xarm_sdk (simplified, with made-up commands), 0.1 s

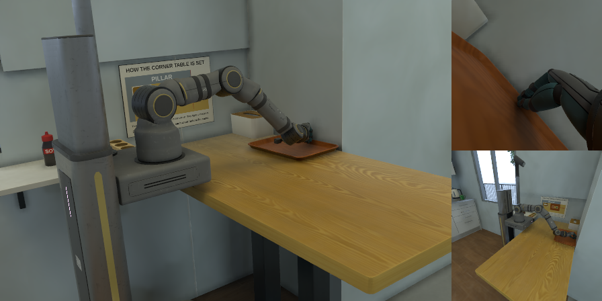R 725 81 -29, 58 31 -75, 67 35 66, 0, tips 12 34 105, 18 41 105, 3 40 105. Base. Camera -459 -1183 414, 52 81 -26, 83 -55 -6
arm.set_servo_cartesian([724.9, 81.0, -29.2, 138.8, -0.1, 117.8])
arm.set_gripper_position(0)
arm.move_thumb(11.7, 33.7, 104.9)
arm.move_index(17.7, 40.9, 105.0)
arm.move_middle(3.3, 40.3, 104.8)
base.move(0.0, 0.0, 0.0)

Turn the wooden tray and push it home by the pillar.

arm.set_servo_cartesian([731.2, 80.8, -29.6, 138.8, -0.1, 117.8])
arm.set_gripper_position(5)
arm.move_thumb(12.7, 37.7, 103.9)
arm.move_index(17.7, 41.6, 104.9)
arm.move_middle(3.3, 40.9, 105.2)
base.move(-0.2, 0.0, 0.0)
